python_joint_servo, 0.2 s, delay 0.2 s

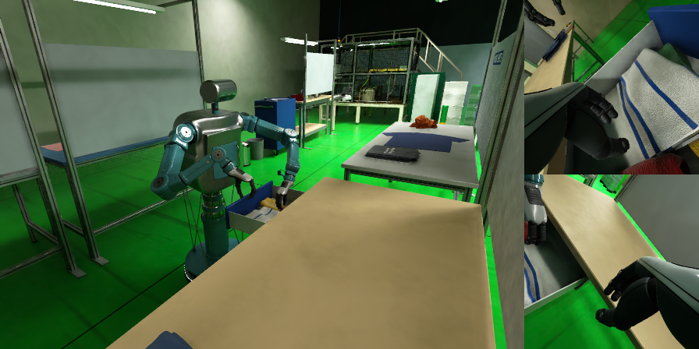R joints 38 47 -24 130 46 -86 26, 474 -219 909, 3 1 -100, 93 37 3, 25, tips 15 27 124, 21 67 125, 4 67 125. L joints 78 33 -98 87 95 -38 -38, 484 66 745, 0 0 -100, -12 99 0, 37, tips 15 -21 124, 21 -73 125, 4 -73 125. Torso joints 251. Base. Camera 1255 -1108 1435, -57 75 -34, 80 60 -3
right.servo_j([0.655, 0.815, -0.420, 2.261, 0.805, -1.501, 0.446])
right.gripper.move(0.025)
right.move_thumb(0.015, 0.027, 0.124)
right.move_index(0.021, 0.067, 0.125)
right.move_middle(0.004, 0.067, 0.125)
left.servo_j([1.365, 0.570, -1.713, 1.526, 1.651, -0.658, -0.661])
left.gripper.move(0.037)
left.move_thumb(0.015, -0.021, 0.124)
left.move_index(0.021, -0.073, 0.125)
left.move_middle(0.004, -0.073, 0.125)
torso.move(0.251)
base.move(0.000, 0.000, 0.000)

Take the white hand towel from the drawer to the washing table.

left.servo_j([1.264, 0.501, -1.678, 1.374, 1.713, -0.662, -0.871])
left.move_thumb(0.015, -0.020, 0.124)
